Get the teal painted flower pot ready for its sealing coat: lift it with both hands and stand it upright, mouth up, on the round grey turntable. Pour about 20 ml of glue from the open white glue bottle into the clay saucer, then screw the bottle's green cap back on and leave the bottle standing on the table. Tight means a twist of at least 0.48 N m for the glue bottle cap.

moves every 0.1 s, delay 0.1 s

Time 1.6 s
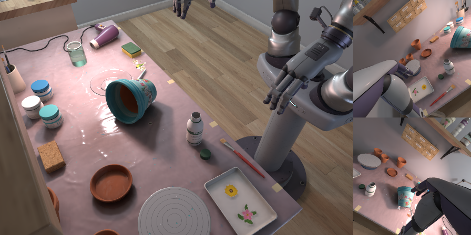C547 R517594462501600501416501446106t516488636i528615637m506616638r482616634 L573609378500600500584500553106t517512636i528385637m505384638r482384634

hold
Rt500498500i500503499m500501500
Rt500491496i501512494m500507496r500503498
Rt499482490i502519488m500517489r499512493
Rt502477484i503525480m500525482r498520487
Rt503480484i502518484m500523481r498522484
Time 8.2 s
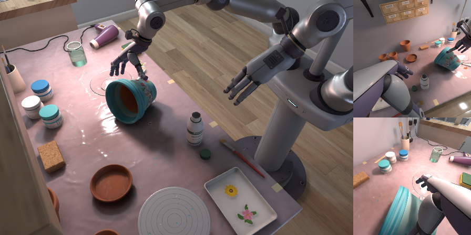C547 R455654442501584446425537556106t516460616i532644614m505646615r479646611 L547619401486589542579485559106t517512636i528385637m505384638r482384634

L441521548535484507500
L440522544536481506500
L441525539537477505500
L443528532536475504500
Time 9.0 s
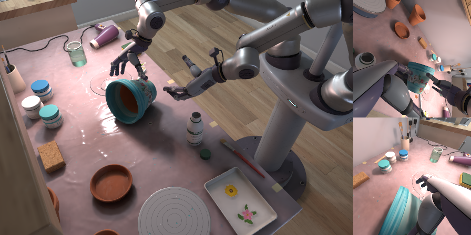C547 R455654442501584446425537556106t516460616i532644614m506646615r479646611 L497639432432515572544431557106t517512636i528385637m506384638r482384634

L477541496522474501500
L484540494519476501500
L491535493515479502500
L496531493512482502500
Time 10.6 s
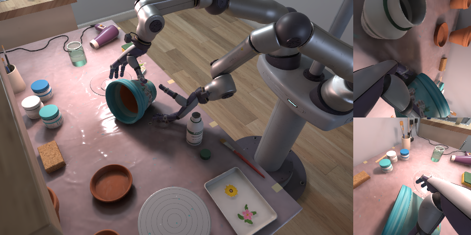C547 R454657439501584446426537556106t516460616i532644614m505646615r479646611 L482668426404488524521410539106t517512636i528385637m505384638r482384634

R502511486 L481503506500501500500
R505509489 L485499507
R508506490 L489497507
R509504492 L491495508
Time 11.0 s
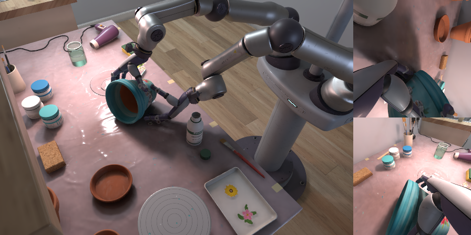C547 R456661434501584446425537556106t516460616i532645614m505646615r479646611 L474668429404488525521410539106t517512636i528385637m505384638r482384634

R509504492 L492495507
R508503493 L494495506
R507504493 L493495507
R507504493i499495504r500499500 L493495507i500503501
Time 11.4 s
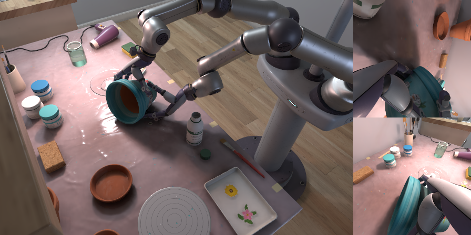C547 R459662432500585447425536556106t516460616i532648611m505649613r479647610 L472667431403489524520410539106t517512636i529382636m506382637r482384634

R507505494m500496503r500498501 L493495506i499505502m500504501
Ri499492506m500494504r500497502 L494495505i499507503
Ri499491507m500493505r500496503 Li499509503m500507502
Ri499490507m500492505r500495503 Li499510504m500508502
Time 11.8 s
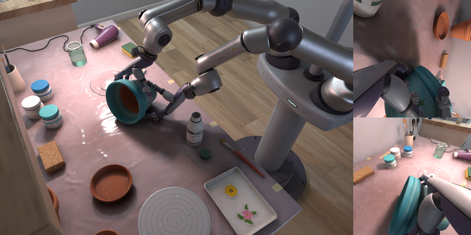C547 R459662431499585447425534557106t516460616i532649611m505650612r479648609 L471667431403491523518410540106t517512636i529380635m506380637r482384634

Ri499490507m500492505 Li499511504
R505505494i499489508m500491506r501495503 Li499512504m500509502
Ri499489508 L494494505i499513504m500510502
R507506493i499489508m500491506r500495503 L493493506i499514504m500510502
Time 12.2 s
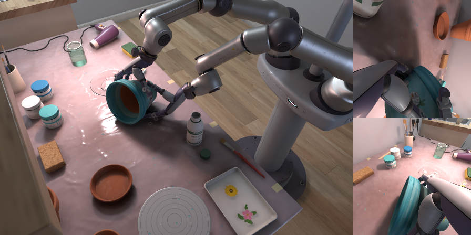C547 R459662431499585448425534557106t516460616i532647612m505648613r479647610 L471667431403491523518410540106t517512636i529380635m506381637r482384634

R509507491m500491505r500496504 L491491507i498515505m500511502
R510507490i499489507m500490505 L490489509i498516505m500511502
R512504489497499497500i499488508r501495504 L489484509501503505500i498517505m500512502
R513500487496500497500m500489506 L488478508500504506500i498519506m500513502
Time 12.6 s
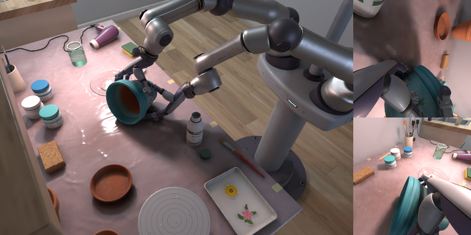C547 R460662431498585448425533557106t516460616i532647612m506649613r479647610 L471668432403492522516410540106t517512636i529379635m506380637r482384634

R514490484495501498500i498487509m500488507 L489469504499506508500i498521506m500515502
R514483480493502499500i498486509m500487507r501493505 L490462498498508511500i498524507m500518503
R516476475489503500500m500486507r501492505 L491457490496510512500i497526507m500519503
R516472470487504500500i498485510m500485508r501491506 L491453483495511513500i497528508m500520503r500502501
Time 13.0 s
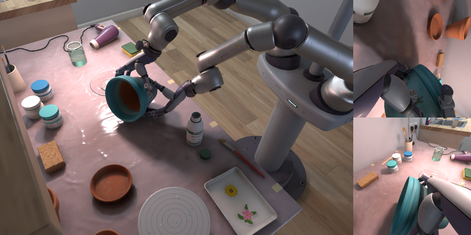C547 R461653428492582444425532558106t516460616i532647612m505649613r479648609 L471661429404490527521412542106t517512636i529377634m505378636r482383633

R517471464485504500500i498485510 L493453478493511515500i497530508m500522503
R518474459483503501500i498484511m500484508r501491506 L495456474492512515500i497531508m500523503
R520478454482501502500m500483508r501490506 L498459471491512515500i497531508m500523503r500502500
R522483451483500502500i498484510r501490507 L500463469491511516500i497532508m500523503
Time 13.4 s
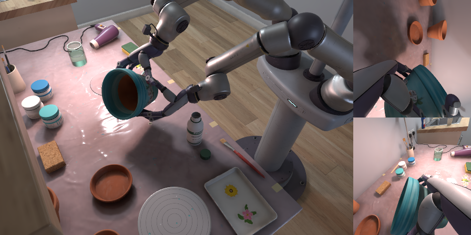C547 R464637417480570431426535558106t516460616i532646613m505649613r479648609 L473647414409484539535420549106t517513636i529379635m505380637r482384634

R523488447483499503500i498483510m500483508r501490507 L502469469491511517500m500523502r500501500
R525492444482498504500m500482509r501489507 L503473469491511517500m500522501r500499500
R527497443483497504500 L505478469491511517500
R529499442483496504500i498483511m500481509 L507481470491511516500
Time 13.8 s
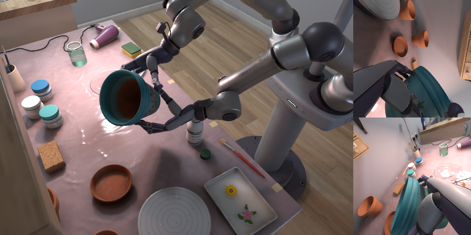C547 R470629401470554421424537554106t516460616i532646613m505648613r479647610 L478640394415477547549434557106t517512636i528384637m506385638r482385634

R530501441484494504500r501489507 L509485471491511515500
R531502441484493505500i498483511m500481509 L510486472491511515500
R533503441484492505500r501489508 L511488473491510514500
R534504442484491505500i498482510m500481509 L511489475491510513500m500516501
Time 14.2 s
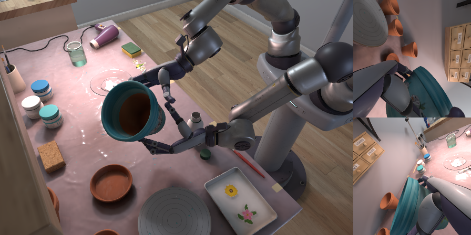C547 R478627383465537414419535547106t516460616i532645614m506647614r479646610 L486638373420472554560451563106t517512636i528386638m505387638r482384634

R534504442484489505500m500481509 L511490475491510513500
R535504442485488505500m500480509 L512492475491509512500m500515501
R536504442486487505500r501489507 L512493477491509512500i498523505
R537504443486486505500 L513494477492510511500m500514501
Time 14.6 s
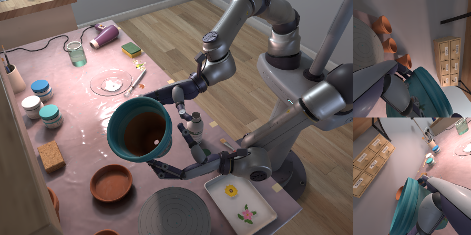C547 R488627366467519408413532538106t516460616i532644615m506646615r479645611 L494637353424470557565468569106t517512636i528387638m505387638r482384634

R537505443486485505500 L513495477492510510500m500513501
R538505444486484506500i498484509r501490506 L514496478491509510500i498522504
R538506444486483507500 L514499479491508510500m500512501
R538508445487482507500r501491506 L514500480491508510500i498521504
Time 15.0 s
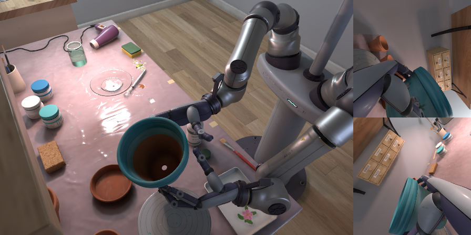C547 R499629350474502403407527525106t516460616i532644615m505646615r479645612 L504637333427469560567484573106t517512636i528387638m505387638r482384634

R537511448488482508500i498485509 L513504483491507509500m500511501
R537513450488481509500r501492505 L513507485491507509500i498520504m500510501
R534513457489481508500 L509509492492507508500
R530512463491482506500r501493504 L505510499493507506500i498519504m500510501
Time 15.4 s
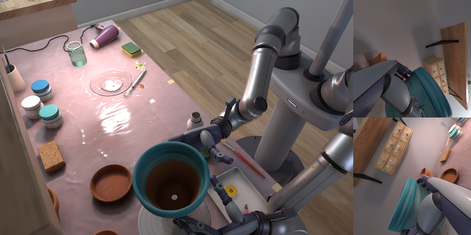C547 R510635336487487402402517510106t516460616i532644615m505645615r479644612 L514641317427467561564500577106t517512636i528386638m505386638r482384634

R525509470493484505500r501494504 L500508507494508504500m500510501
R521505476495486504500i498486509 L495505514496509502500
R517499481r501495504 L492501519
Rm500483509 L490498521m500511502
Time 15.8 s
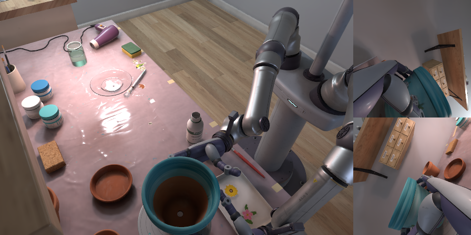C547 R515640331495480402401513503106t516460616i532644615m506645615r479644612 L518645311427467560562507579106t517512636i528384637m505384637r482384634

Rr500496503 Li498522505
hold
hold
R512495484 L487498523
R510498485r500496503 L485501523
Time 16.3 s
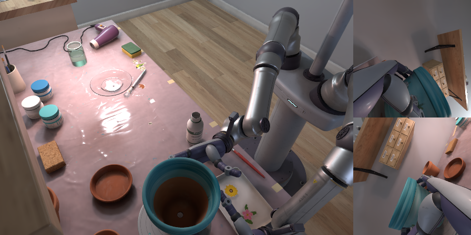C547 R515640331495480402401513503106t516460616i532644614m506646615r479644612 L518645311427467560562506578106t517513636i528385637m505384638r482384634

R508501485i498486509 L483504523497510501500m500512502
R508502485r500496502 L483505523i498522505
R510502485498489503500r500496502 L485505523
R512501485 L487504523m500511502
